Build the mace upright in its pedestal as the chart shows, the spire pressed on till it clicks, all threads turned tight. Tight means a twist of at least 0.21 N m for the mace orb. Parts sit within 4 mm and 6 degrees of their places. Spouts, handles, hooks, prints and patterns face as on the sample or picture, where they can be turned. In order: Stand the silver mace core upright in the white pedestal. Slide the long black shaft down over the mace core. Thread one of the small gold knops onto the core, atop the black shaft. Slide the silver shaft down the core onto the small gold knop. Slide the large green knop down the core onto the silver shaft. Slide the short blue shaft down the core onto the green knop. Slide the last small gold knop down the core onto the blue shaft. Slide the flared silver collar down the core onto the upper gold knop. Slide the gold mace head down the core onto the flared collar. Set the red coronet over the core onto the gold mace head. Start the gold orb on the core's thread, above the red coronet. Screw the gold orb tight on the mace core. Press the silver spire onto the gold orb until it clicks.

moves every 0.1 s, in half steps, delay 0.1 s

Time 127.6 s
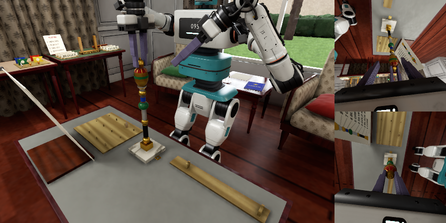C529 R474548426500600500578500563029e458496498 L510541415434569528461500408079e601553399

R500500502500610500500
R500500500500612500500e504488502
R500500500502612500500
R500500500502612500500
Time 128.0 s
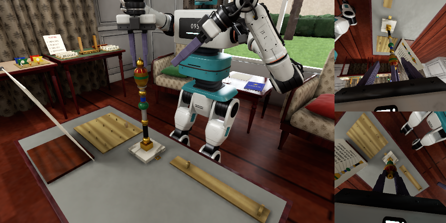C529 R474548426500600500599500485029e459493499 L510541415434569528461500408079e601553399

R500500500500612500500e504486504
R500500500500612500500
R500500500500612500500
R500500500500610500500e506486502
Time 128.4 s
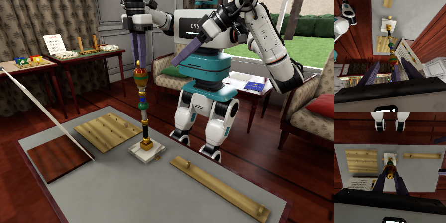C529 R474548426500600500555500417029e460491499 L510541415434569528461500408079e601553399

R500500500500610500500
R500500500500612500500e510482503
R500500500500612500500
R500502500500612500500
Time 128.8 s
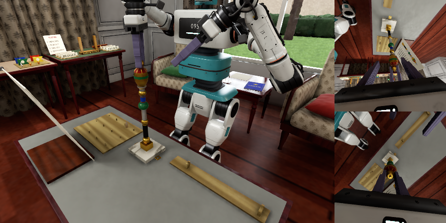C529 R474548426500600500486500401029e461487500 L510541415434569528461500408079e601553399

R500502500500612500500e510484501
R500500500500604500500
R500500500500564500500
R500500500500524500500
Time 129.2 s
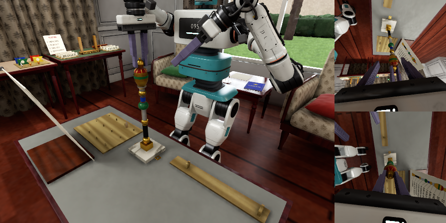C529 R474548426500600500412500452029e463484500 L510541415434569528461500408079e601553399

hold
hold
R500500500500498500511
hold
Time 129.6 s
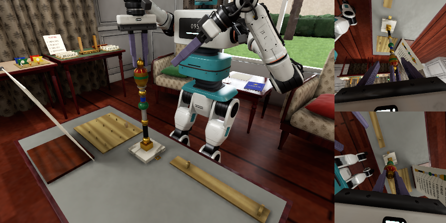C529 R474548426500600500408500461029e464484501 L510541415434569528461500408079e601553399

hold
hold
R500500500500492500500
R500500500500454500500
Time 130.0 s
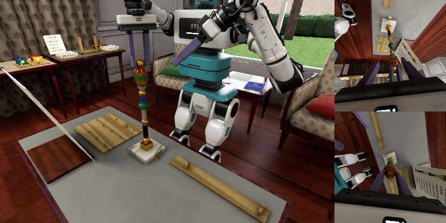C529 R474548426500600500408500460040e463484501 L510541415434569528461500408079e601553399

R500500500500412500500e494510498
R500502500500394500500
R500500500500390500500
R500500500500388500500e492514495
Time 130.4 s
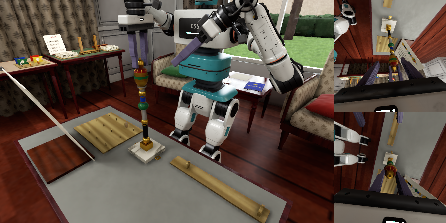C529 R475548426500600500450500413040e462486500 L510541415434569528461500408079e601553399

R500500500500388500500
R500500500500388500500
R500500500500388500500e496512496
R500502500500390500500
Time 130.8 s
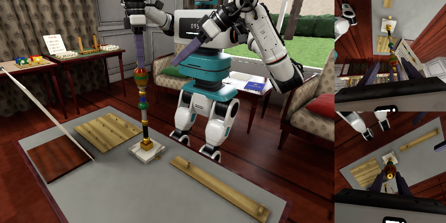C529 R474548426500600500531500405040e460490500 L510541415434569528461500408079e601553399

R500500500500390500500
R498500500500388500500e498510496
R500500500500388500500
R500500500500388500500
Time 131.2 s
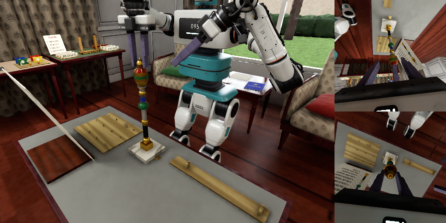C529 R474548426500600500591500459040e459492499 L510541415434569528461500408079e601553399

R500500500500388500500e498508496
R500500500500388500500
R502500500500388500500
R500502500500390500500e498508498
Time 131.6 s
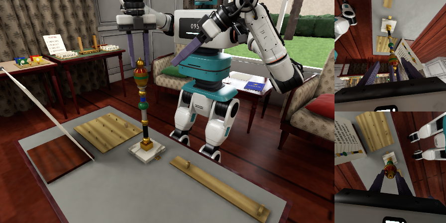C529 R474548426500600500591500541040e459495498 L510541415434569528461500408079e601553399

R500500500500390500500
R500500500498388500500
R500500500498388500500e496508500
R498500502500388500500
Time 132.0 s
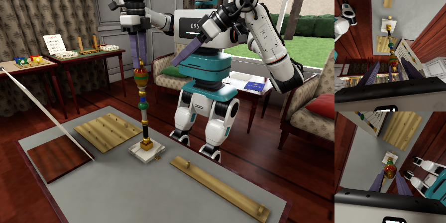C529 R475548426500600500531500595040e458497497 L510541415434569528461500408079e602553399

R500500500500388500500
R500502500500390500500e500506498
R500500500500390500500
R500498500498388500500
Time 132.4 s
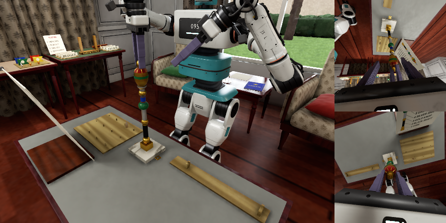C529 R474548426500600501451499587040e458499497 L510541415434569528461500408079e601553399

R500500500498388500500e496502500
R500500500500388500500
R500500500500396500500
R500502500500436498500
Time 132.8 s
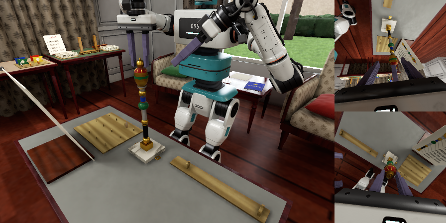C529 R475548426500600500402500522040e458500497 L510541415434569528461500408079e601553399

R500500500500476500500
hold
hold
R500500500500502500460
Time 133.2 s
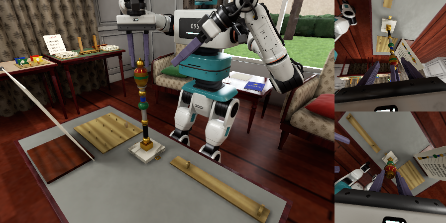C529 R475548426500600500400500502040e457501497 L510541415434569528461500408079e601553399

hold
hold
hold
hold
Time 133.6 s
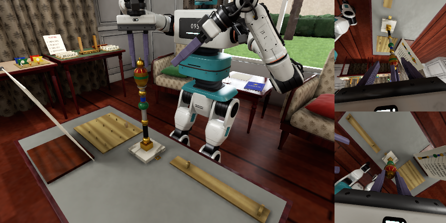C529 R475548426500600500400500503030e457501497 L510541415434569528461500408079e601553399

hold
R500500500500508500500
R500500500500546500500
R500500500500588500500e502490502
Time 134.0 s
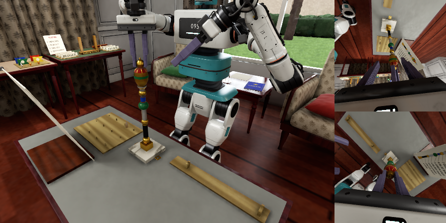C529 R475548426500600500400500510030e457501497 L510541415434569528461500408079e601553399

R500500500500608500500
R498500500500610500500
R500500500500610500500e500494502
R500500500500612500500
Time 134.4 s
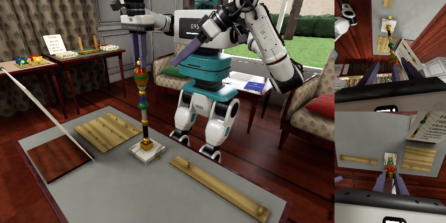C529 R474548426500600500437500577030e458499497 L510541415434569528461500408079e601553399

R500500500500612500500e502490500
R500500500502612500500
R500500500502612500500e504490502
R500500500502612500500
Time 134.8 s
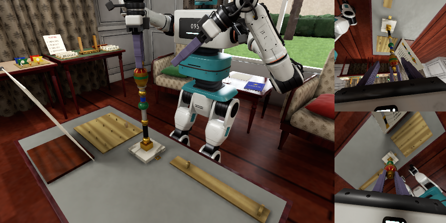C529 R474548426500600500515500599030e458498497 L510541415434569528461500408079e601553399

R500500500500612500500
R500500500502612500500e506488502
R500500500502612500500
R500500500502610500500
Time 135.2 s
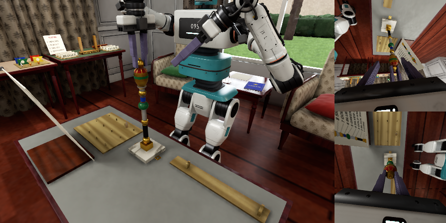C529 R474548426500600500578500563030e458496498 L510541415434569528461500408079e601553399

R502500502500610500500e502490502
R502500502500612500500
R500500500500612500500e504488502
R500500500502612500500
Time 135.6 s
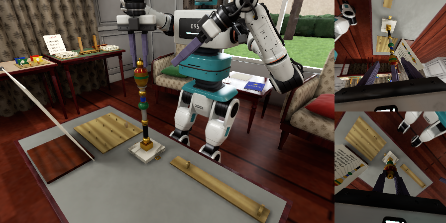C529 R475548426500600500597500475030e459494499 L510541415434569528461500408079e601553399

R500500500500612500500e506486502
R500500500500612500500
R500500500500612500500
R500500500500610500500e506484502
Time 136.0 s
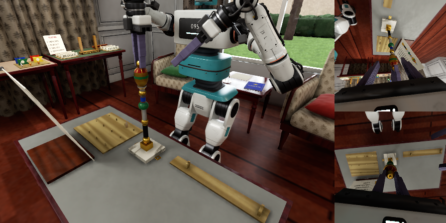C529 R475548426500600500546500411030e460491499 L510541415434569528461500408079e601553399

R500500500500610500500
R500500500500612500500
R500500500500612500500e508484503
R500500500500612500500
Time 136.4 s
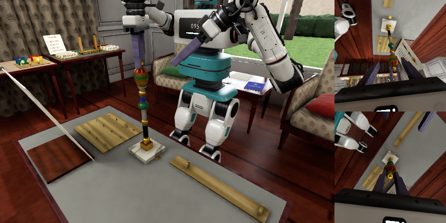C529 R474548426500600500465500406030e461488500 L510541415434569528461500408079e601553399

R500500500500612500500
R500500500500604500500e512484501
R500500500500564500500
R500500500500524500500
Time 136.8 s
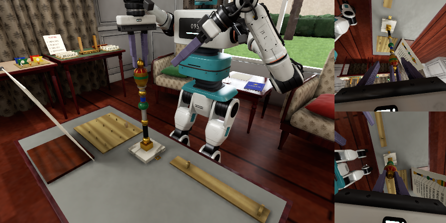C529 R474548426500600500410500457030e463485500 L510541415434569528461500408079e601553399

hold
hold
hold
R500500500500498500510
hold
